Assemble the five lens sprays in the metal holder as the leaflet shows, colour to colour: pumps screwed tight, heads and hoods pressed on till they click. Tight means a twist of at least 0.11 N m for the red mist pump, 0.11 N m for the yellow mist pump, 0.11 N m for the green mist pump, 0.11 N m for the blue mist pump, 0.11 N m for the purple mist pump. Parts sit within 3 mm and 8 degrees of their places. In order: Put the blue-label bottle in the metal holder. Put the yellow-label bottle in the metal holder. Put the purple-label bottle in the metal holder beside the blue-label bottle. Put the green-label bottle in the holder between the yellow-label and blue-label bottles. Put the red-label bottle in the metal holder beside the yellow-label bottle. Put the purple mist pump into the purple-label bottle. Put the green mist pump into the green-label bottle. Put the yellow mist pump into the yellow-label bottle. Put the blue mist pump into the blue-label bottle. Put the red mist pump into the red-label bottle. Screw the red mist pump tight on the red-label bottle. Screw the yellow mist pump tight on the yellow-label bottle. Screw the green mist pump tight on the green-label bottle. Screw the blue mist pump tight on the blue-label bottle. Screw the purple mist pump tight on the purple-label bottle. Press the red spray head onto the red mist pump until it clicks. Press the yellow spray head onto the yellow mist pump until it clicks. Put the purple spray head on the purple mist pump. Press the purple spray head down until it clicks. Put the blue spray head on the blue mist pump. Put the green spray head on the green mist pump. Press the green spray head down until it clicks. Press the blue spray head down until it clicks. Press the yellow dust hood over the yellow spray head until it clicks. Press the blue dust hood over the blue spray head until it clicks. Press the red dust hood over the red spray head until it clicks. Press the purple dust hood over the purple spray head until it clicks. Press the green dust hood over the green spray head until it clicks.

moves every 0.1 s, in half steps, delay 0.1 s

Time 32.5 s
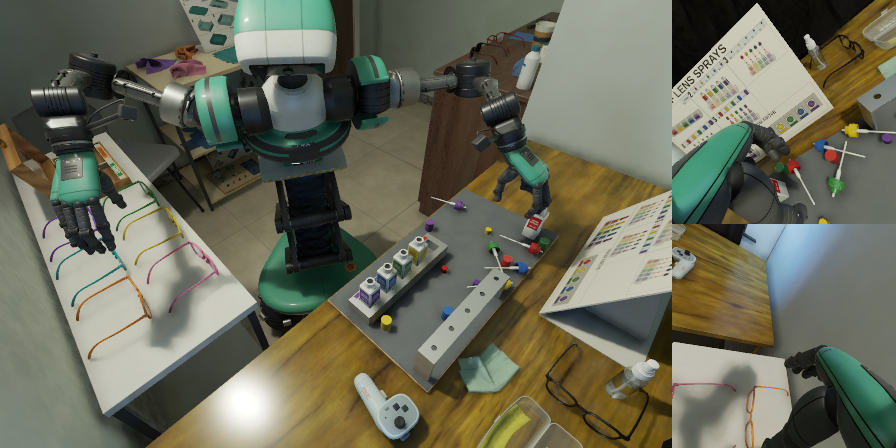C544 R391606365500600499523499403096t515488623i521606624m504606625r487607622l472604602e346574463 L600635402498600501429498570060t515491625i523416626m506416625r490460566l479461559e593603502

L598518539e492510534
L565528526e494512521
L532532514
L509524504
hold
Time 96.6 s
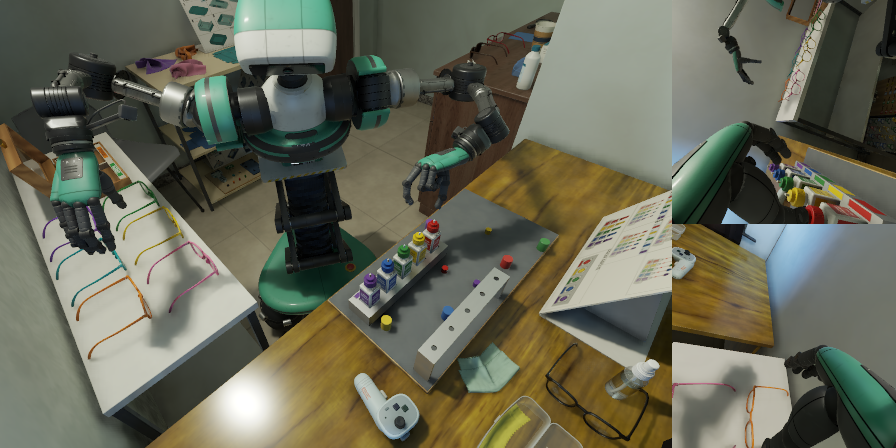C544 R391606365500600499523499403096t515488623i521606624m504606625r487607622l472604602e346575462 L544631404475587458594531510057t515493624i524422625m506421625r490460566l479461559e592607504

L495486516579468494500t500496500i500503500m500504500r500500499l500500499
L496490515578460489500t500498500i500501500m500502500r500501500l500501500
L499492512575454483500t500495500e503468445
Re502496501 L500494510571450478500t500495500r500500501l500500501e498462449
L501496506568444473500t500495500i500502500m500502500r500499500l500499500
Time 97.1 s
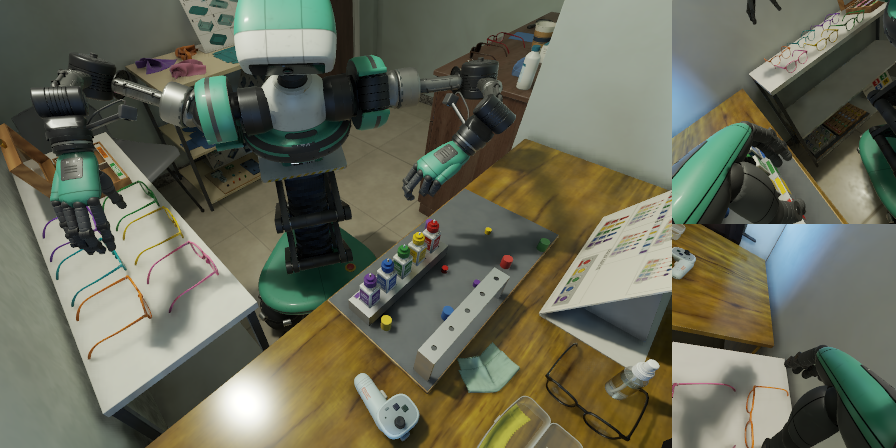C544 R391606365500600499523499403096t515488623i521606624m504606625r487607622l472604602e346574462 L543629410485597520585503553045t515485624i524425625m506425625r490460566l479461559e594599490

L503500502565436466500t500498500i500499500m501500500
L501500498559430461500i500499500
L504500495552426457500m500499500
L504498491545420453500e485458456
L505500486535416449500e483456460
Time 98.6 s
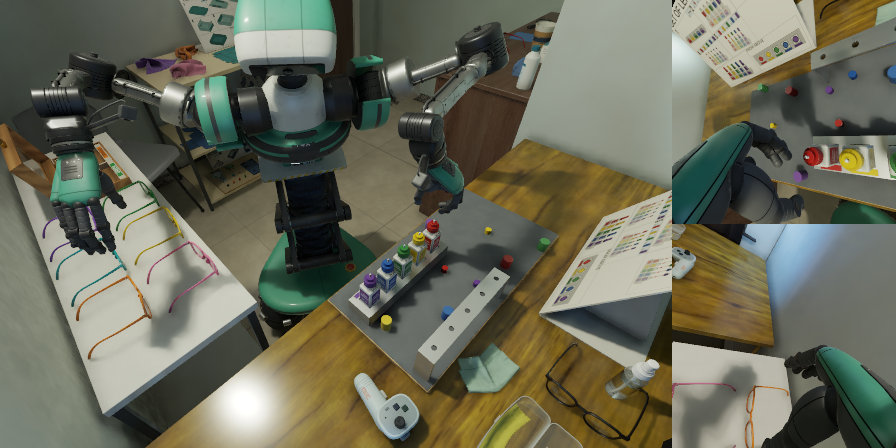C544 R391606365500600499523499403096t515488623i521606624m504606625r487607622l472604602e346574463 L549632399481595524403478508042t515482624i524425625m506425625r490459566l478461559e580571460

L504514485472464474500
L502512491480476483500e483488482
L501508496492488491500
L501502498497496498500
hold
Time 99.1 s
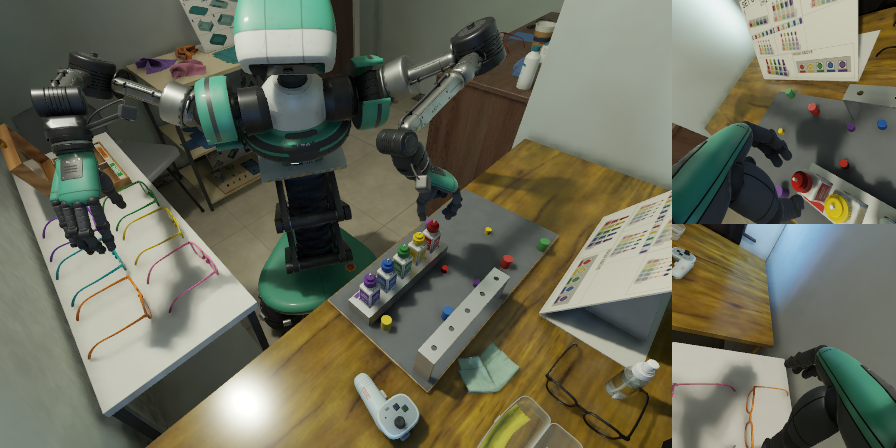C544 R391606365500600499523499403096t515488623i521606624m504606625r487607622l472604602e346574463 L550636394499600499402499481042t515482624i524425625m506425625r490459566l478461559e576567455

L500498500500500500500
hold
L499502502t500497500i500503500m500503500
L499514502t500491500i500508500m500508500
L500528503t500488500i500512500m500512500
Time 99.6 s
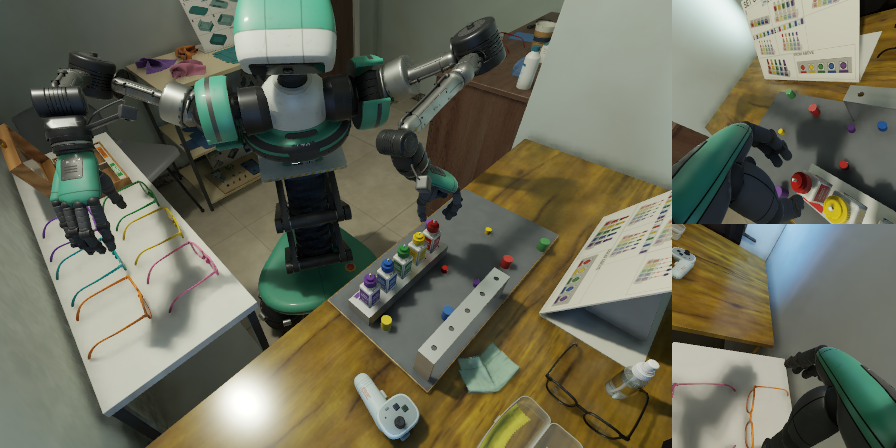C544 R391606365500600499523499403096t515488623i521606624m504606625r487607622l472604602e346574463 L550636394499600499402499481041t515481624i524425625m506426625r490459566l478461559e576567455

L502534501t500497500i500502500m500502500
L500532500t501485496i499507498m500507497r500500498l501500499
L500524500t500497500i500504500m500504500r500501500l501500500
L499516502t499503501m500499501r500500501
Lt501490497i499504499m500504499r500500499
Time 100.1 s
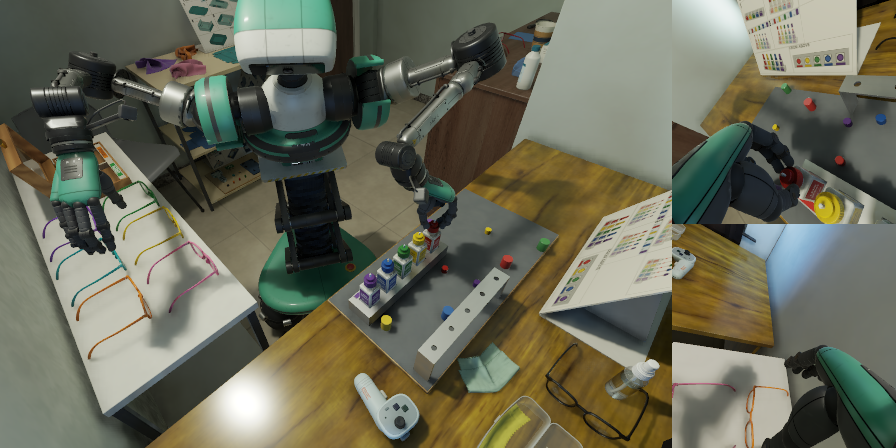C544 R391606365500600499523499403096t515488623i521606624m504606625r487607622l472604602e346574463 L550643394499600499402499481021t516470624i524435625m506435625r490460565l479461559e576570453

L500506500500508500500t503474490i498509496m500510495r500500497l500500498
L500500500500544500500t503471488i498511495m499512494r500500497
L499500502500586500500t502476491i498511496m499511495r500500497l501500497e547532557
L500500503500608500500t502473489i498514495m500514494r500500497e567568580
L500500503500612500500t503470486i498517494m500515493l501500498e571588598
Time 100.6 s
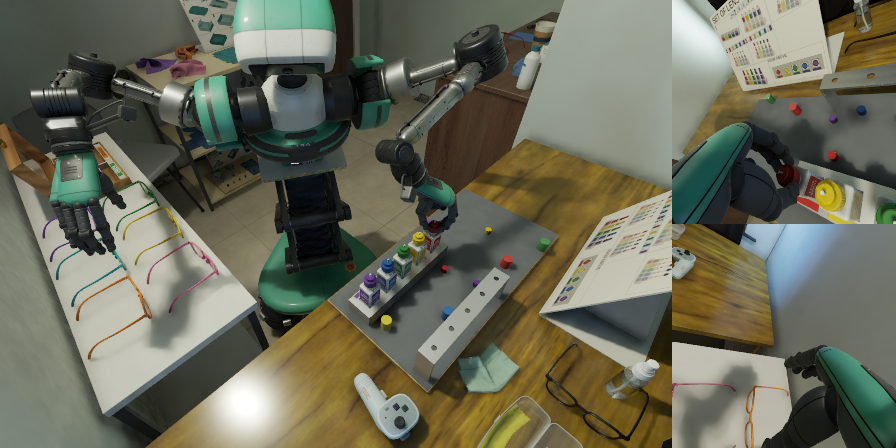C544 R391606365500600499523499403096t515488623i521606624m504606625r487607622l472604602e346574463 L550644394499600500401499511018t516468623i523435625m505435624r490460563l479461557e581573458

L502500504499612502500i498516495m500515494r500500497l500500498e559598611
L500500503499612502500t503470487l500500498
L502500504498612499500t503471487r500499497l500500498
L502500501497612500500t502472488i498515495m500514494l500499498
L502500501499608502500t502474489i498514495m500513494r500499498
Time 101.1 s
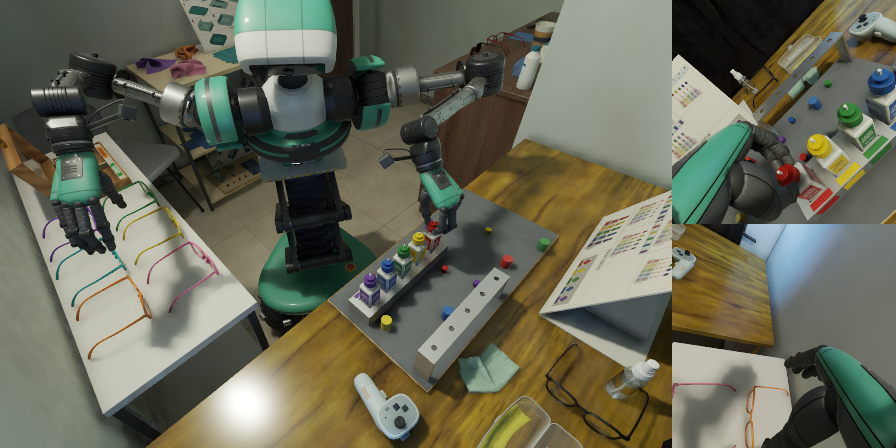C544 R391606365500600499523499403096t515488623i521606624m504606625r487607622l472604602e346574463 L551644395500600501457499590018t516468623i524435625m506435625r490460559l479460553e594595484

L503500500499606502500t501476490i498513496m500512495r500499499l500499499
L503500500499604502500t501477491r500499499l500499499
L503500500500602503500
L503500500500602503500i498512496m499511496r499499499l500499499
L501500498502604501500r499499499e501466446
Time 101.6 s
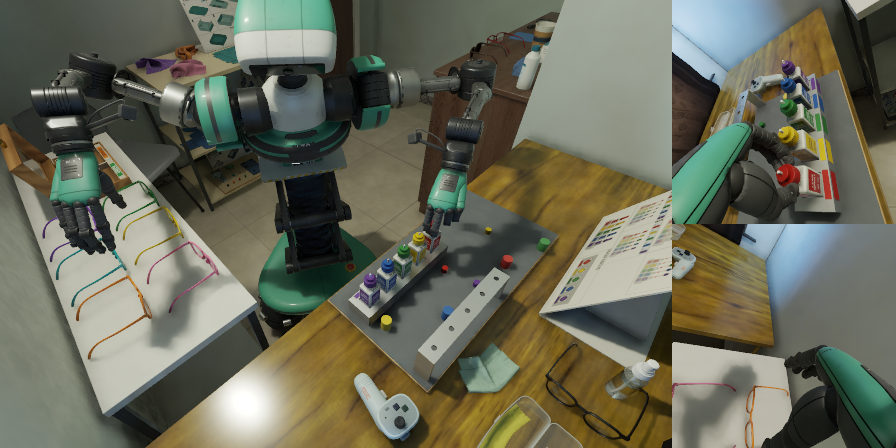C544 R391606365500600499523499403096t515488623i521606624m504606625r487607622l472604602e346574463 L551644395501600500549500587019t516468623i524435625m506435625r490458557l478459551e594602493

L501500498502608501500
Re502496501 L501500498502610501500i498513496r500499500e490456413
L501500498502612501500t502476491
L500500497500612500500
L498500499502612501500e469476397
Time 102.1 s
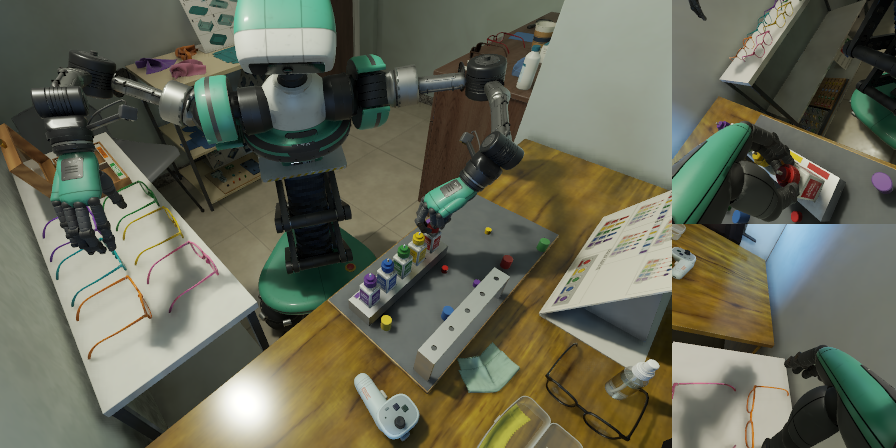C544 R391606365500600499523499403096t515488623i521606624m504606625r487607622l472604602e346574463 L551644395501600499600499509018t516468623i524435625m505435625r490457556l478458551e592593475

L498500499503612500500
L498500499501614498500e459480412
L498500499501614498500e454474421
L498500499501588498500
L500498500501544498500
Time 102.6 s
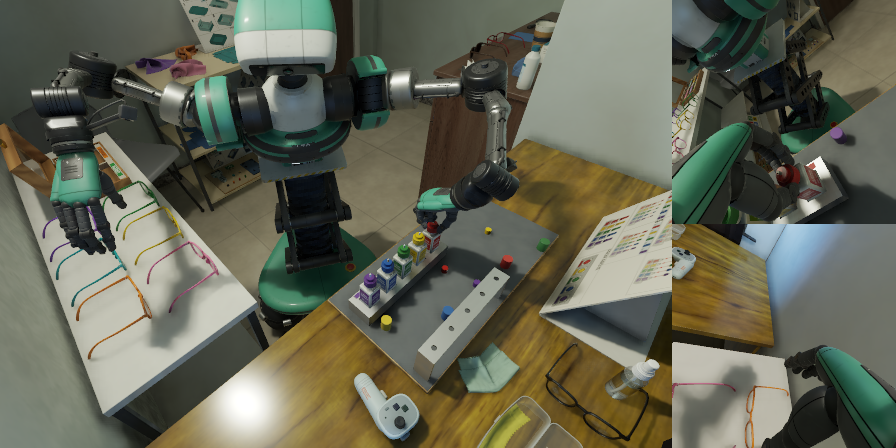C544 R391606365500600499523499403096t515488623i521606624m504606625r487607622l472604602e346574463 L551645394499600498560499420018t516468623i524435625m505435625r490457556l478458551e583587452

L502500501501514498500
Lt501477491
hold
Lt500482494i498510497m501508497
Lt500494498i499503499m500503499
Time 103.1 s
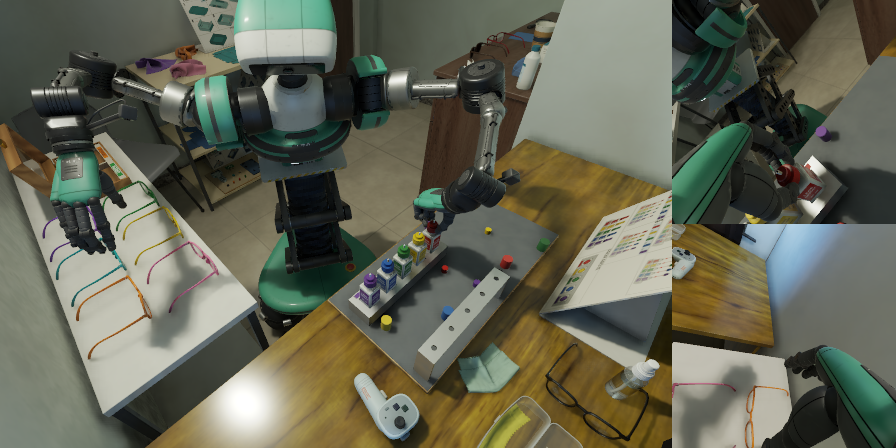C544 R391606365500600499523499403096t515488623i521606624m504606625r487607622l472604602e346574463 L551645394499600499543499410018t516468623i524435625m505435625r490457556l478458551e581587448

Lt500501500i500499500m500499500
Lt500501500i500499500
Lt500501500i500498500m500498500
Lt500501500i500498500m500498500
Lt500503500i500497500m500496500
hold
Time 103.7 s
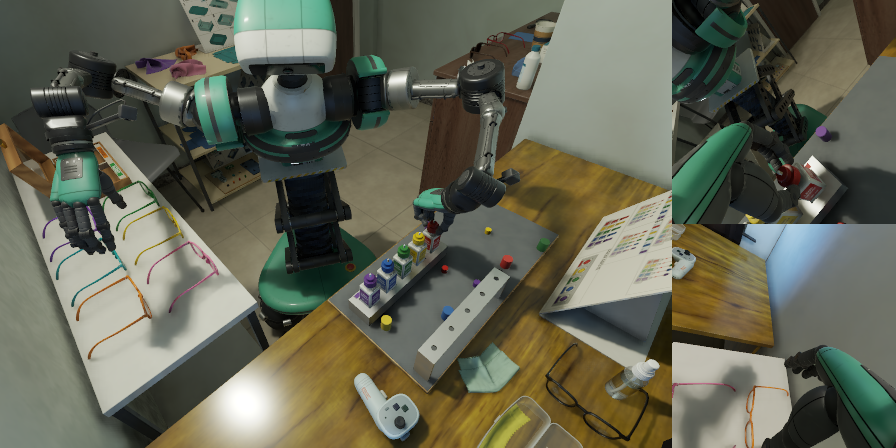C544 R391606365500600499523499403096t515488623i521606624m504606625r487607622l472604602e346574463 L551645394499600499543499410024t516471624i524432625m505432625r490457556l478458551e581587448

Lt500504500i500499500m500499500r500501502l500501501
Lr500500504l500500503
L500498500500498500500t499502500r500501504l500501503
L500498500500492500500m501500500r500503504l501502506
L502498501500478500500r500502504
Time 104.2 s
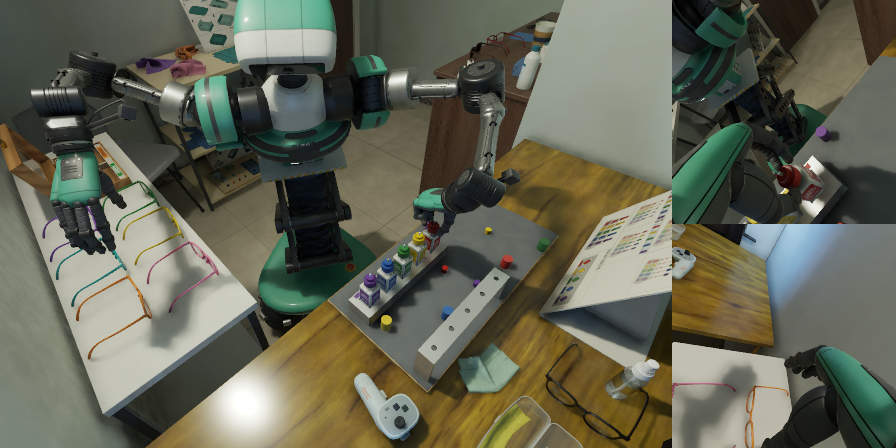C544 R391606365500600499523499403096t515488623i521606624m504606625r487607622l472604602e346574463 L551645394499600499544499410030t516475624i524430625m505430625r490458559l478459553e581587448

L502500501500442500500r500502504l500500503e520504533
L502500501500404500500r500500502l500500502
L502500501500384500500r500500502e543512582
Re500506497 L500500503499380502500
L500498503499380502500r500500502
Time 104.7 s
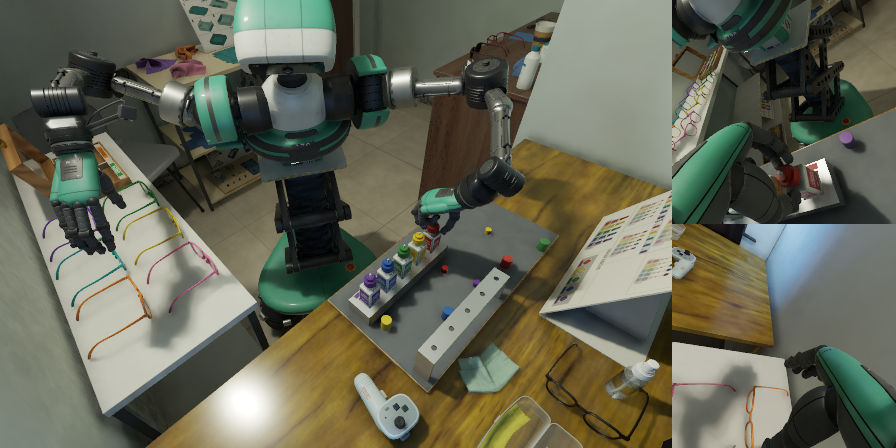C544 R391606365500600499523499403096t515488623i521606624m504606625r487607622l472604602e346573463 L551645394501600500587499451031t515476624i524430625m506430625r490460565l478460559e587589459

L500498503499380502500
L499496502497378500500
L498498503497380500500
L498498503499388502500
L497498500499396502500
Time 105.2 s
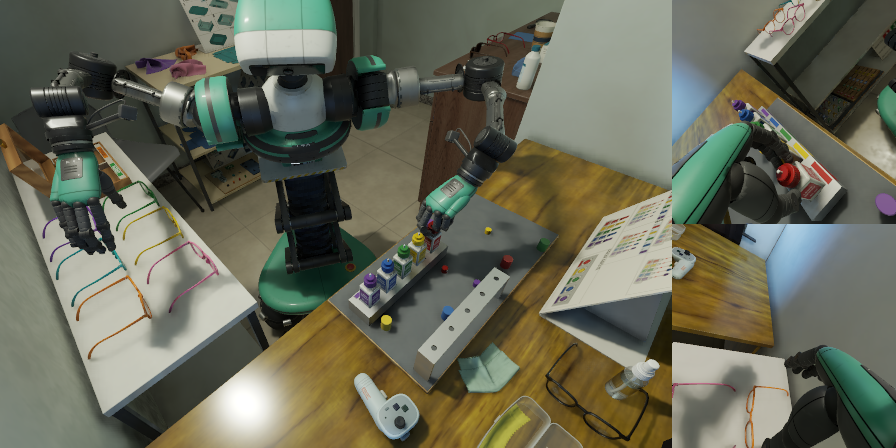C544 R391606365500600499523499403096t515488623i521606624m504606625r487607622l472604602e346574463 L551645395501600500584499554031t515476624i524430625m506430625r490460566l478461559e594598486

L497498500498398499500
L497498500498400499500
L497498500498400499500
L497498500498398499500
L497498498498396499500
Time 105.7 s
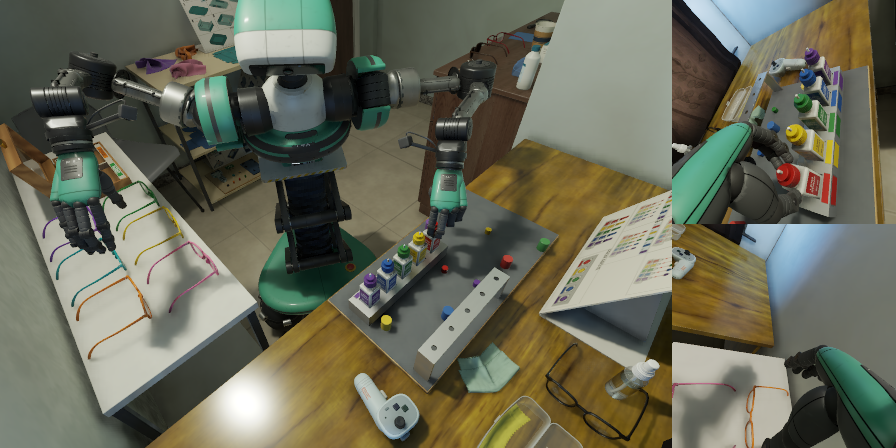C544 R391606365500600499523499403096t515488623i521606624m504606625r487607622l472604602e346574463 L551645395499600501507499600031t515476624i524430625m506430625r490460566l478461559e594602494

L497498498501390498500e494446411
L497498498501384498500
L500498497502380497500e469426374
L500500497502380497500
L501498498502380497500e449450387
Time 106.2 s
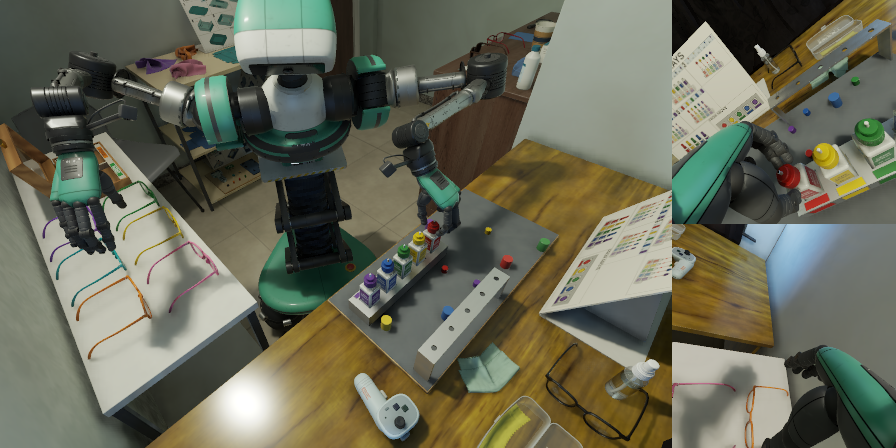C544 R391606365500600499523499403096t515488623i521606624m504606625r487607622l472604602e346574463 L550645395497600500420498560031t515476624i524430625m506430625r490460566l478461559e591589471

L497498500502384497500e446454405
L497498500502422497500
hold
L502498501503494500500
hold
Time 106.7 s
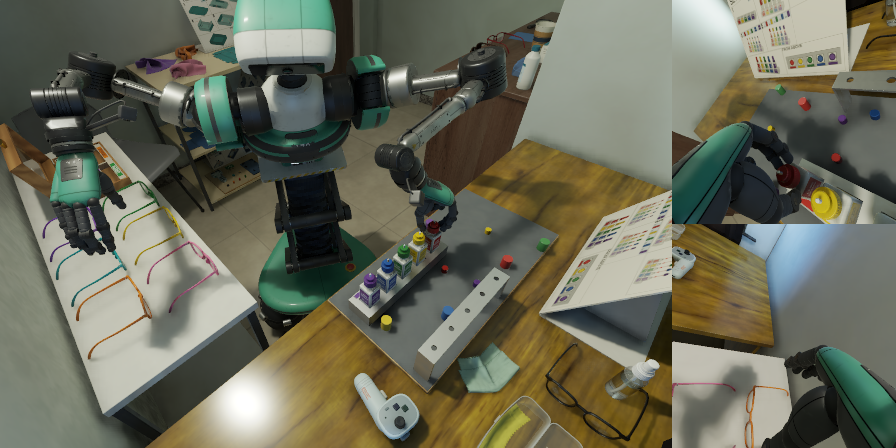C544 R391606365500600499523499403096t515488623i521606624m504606625r487607622l472604602e346574463 L550645394499600499401499486031t515476624i524430625m506430625r490460566l478461559e581581452

hold
L498502499500496500500i500501500m500501500
L500502500500492500500t500497500i500504500m500504500e494492495
L500500500500492500500e497494498
L499498502500504500500i500504500m500504500e502498504
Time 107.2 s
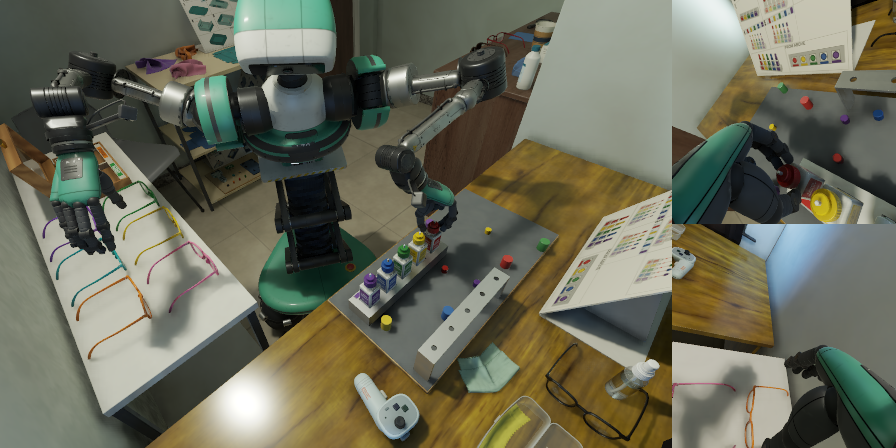C544 R391606365500600499523499403096t515488623i521606624m504606625r487607622l472604602e346574463 L550645394499600500402499483029t515475624i524432625m506432625r490460566l478461559e581580452

L499500502500544500500t500497500i500504500m500504500e517502528
L500500503500586500500i500504500m500504500
L500500503499608502500t500495499i499502499m500502499r500499499
L500500503499612502500t501481494i498508497m499507497r500500498l501500498e546536602
L500500503500612500500t503468487i497515494m499513493r500500497
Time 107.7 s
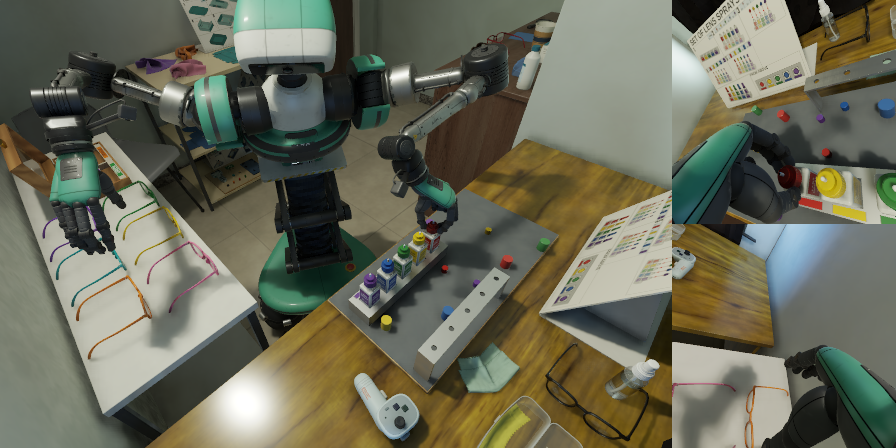C544 R391606365500600499523499403096t515488623i521606624m504606625r487607622l472604602e346574463 L550645395499600500405499531022t516473624i524436625m506437625r490460566l478461559e587583462

L499500502498614499500t503467486i498517494m499515493r500500497l501500497
L499500502497614500500t503467486i498519493m500516493r500500497
L502500501497612500500r500500497l501500498
L503500502499608502500t502469487i497518494m500515494r500500497l500500498
L503500500499604502500t502473489i497516495m499513495r500500497l500500498
